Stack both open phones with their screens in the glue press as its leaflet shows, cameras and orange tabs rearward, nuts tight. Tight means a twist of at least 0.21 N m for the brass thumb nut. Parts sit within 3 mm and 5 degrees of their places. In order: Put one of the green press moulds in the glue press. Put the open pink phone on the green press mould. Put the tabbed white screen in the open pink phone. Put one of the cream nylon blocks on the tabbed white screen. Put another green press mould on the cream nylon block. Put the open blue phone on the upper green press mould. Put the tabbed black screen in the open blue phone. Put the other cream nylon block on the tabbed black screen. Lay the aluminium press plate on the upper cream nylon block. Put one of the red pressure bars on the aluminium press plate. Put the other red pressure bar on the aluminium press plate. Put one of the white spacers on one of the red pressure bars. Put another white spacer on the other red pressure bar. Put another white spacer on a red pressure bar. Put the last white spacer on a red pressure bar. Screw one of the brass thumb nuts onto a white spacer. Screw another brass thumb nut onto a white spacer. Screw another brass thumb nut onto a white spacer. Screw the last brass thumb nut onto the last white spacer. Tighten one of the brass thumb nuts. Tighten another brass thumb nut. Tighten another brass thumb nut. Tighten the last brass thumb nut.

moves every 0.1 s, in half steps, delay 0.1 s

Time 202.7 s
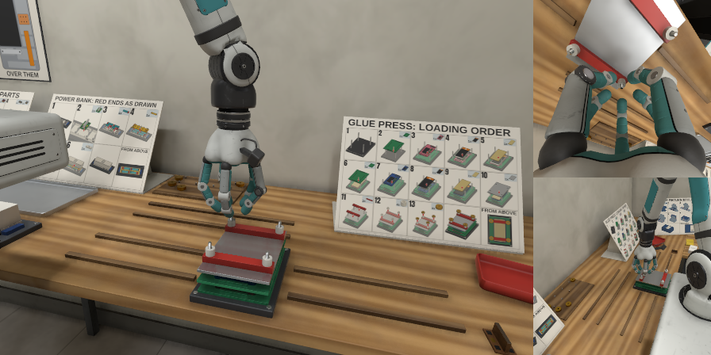C519 R484560391500600499411501546037t500473646i525492646m516521646r484521646l475492647e436413362

R437498609502506501500
R437500609502506501500
R436500611502508501500
R436500611502508501500
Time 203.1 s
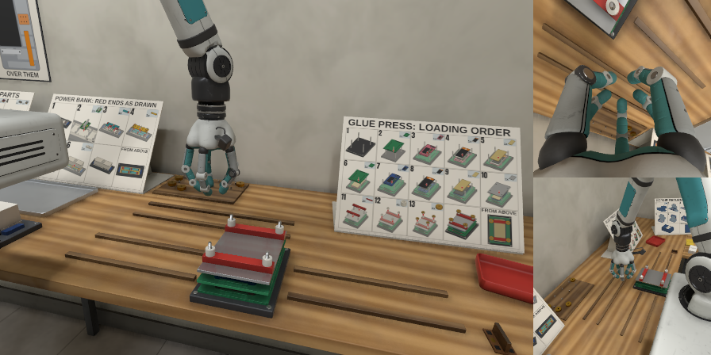C519 R470560416501600499414501550037t500473646i525492646m516521646r484521646l475492647e430414373

R439498610502508501500
R439498610503508502500
R439500610503508502500
R438502607502506501500
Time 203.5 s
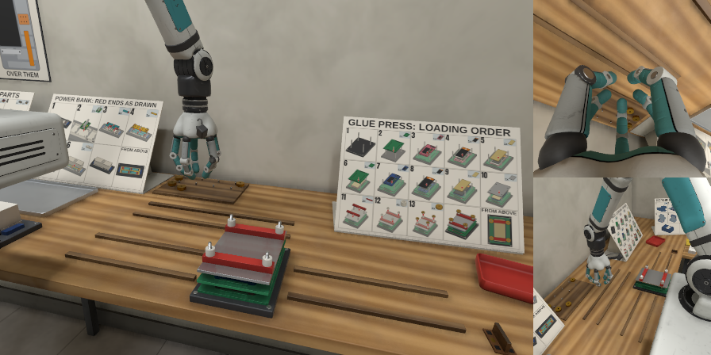C519 R456560441500600500417501556037t500473646i525492646m516521646r484521646l475492647e424417384

R440506604502506501500
R443514599502508501500
R449526589502508501500
R459544573
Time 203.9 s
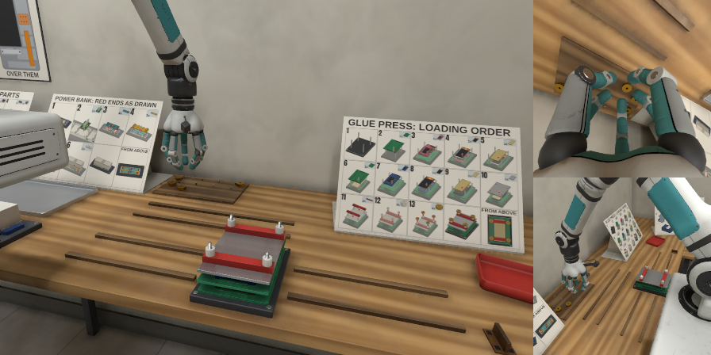C519 R443563464500600500420501560037t500473646i525492646m516521646r484521646l475492647e419424397

R470558554502502501500
R483558532502502501500
R493546512
R500526500
